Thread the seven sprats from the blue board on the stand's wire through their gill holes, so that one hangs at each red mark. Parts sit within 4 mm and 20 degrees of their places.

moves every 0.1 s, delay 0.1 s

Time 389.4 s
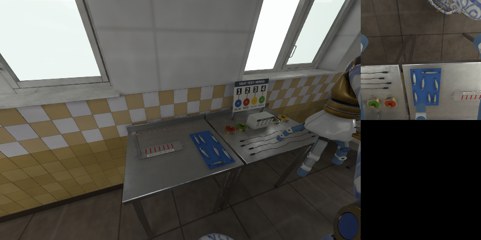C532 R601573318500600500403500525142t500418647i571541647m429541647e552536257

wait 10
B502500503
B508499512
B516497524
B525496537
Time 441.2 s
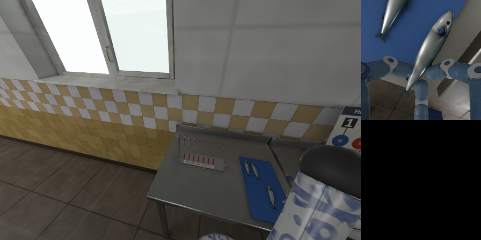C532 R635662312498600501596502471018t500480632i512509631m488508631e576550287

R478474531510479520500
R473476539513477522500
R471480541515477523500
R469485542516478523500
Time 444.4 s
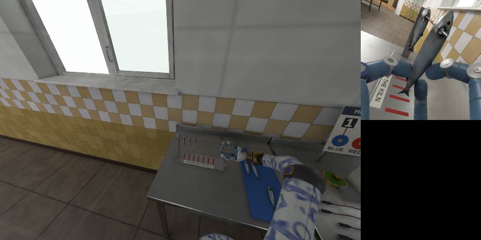C532 R563642387404497528527508596018t500480632i512508632m487507631e602592309

R454499511
R450500512
R451500512
R462500509
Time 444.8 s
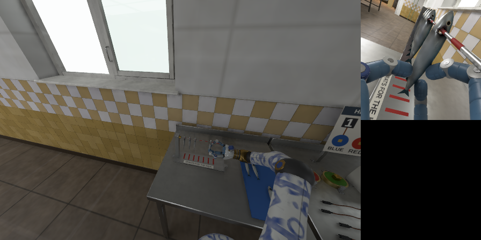C532 R546642391404497527527508596018t500480632i512508632m487507631e595590313

R474499506
R487499503
hold
hold
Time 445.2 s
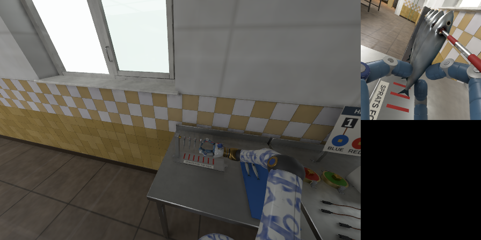C532 R534642394404497527527508596018t500480632i512508632m487507631e591589316

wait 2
Rt500505497i499497498m501497498
Rt500502499i500499499m500499499
Rt500499500i501500500m499500500
Rt500499500i502500500m499500500
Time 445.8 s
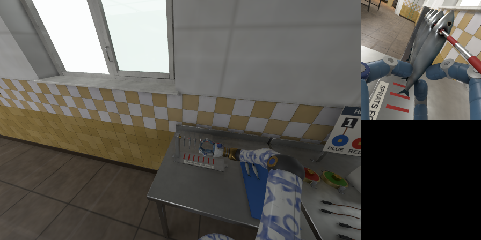C532 R534642394404497528527508596018t500480632i512509631m487508631e591589316

Rt500498500i502501500m498501500
Rt500498499i503501500m497501500
Rt500494500i508503500m493504500
Rt500493500i509504501m492504501
